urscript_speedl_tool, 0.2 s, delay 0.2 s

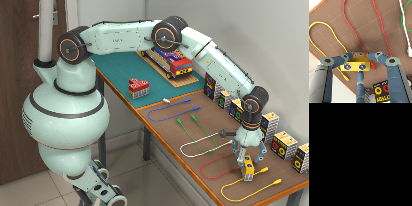R 358 1051 1208, 1 100 0, 47 0 88, 53, tips 0 -30 147, 27 15 147, -37 22 147. Base. Camera 1104, 2 56 83, 100 -4 0

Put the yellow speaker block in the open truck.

speedl(in_tool([0.000, 0.000, 0.000, 0.00, 0.00, 0.00]), a=5)
rq_move(198)
set_thumb([0.000, 0.065, 0.000])
set_index([-0.045, -0.024, 0.005])
set_middle([0.066, -0.035, 0.000])
set_base([0.000, 0.000, 0.00])
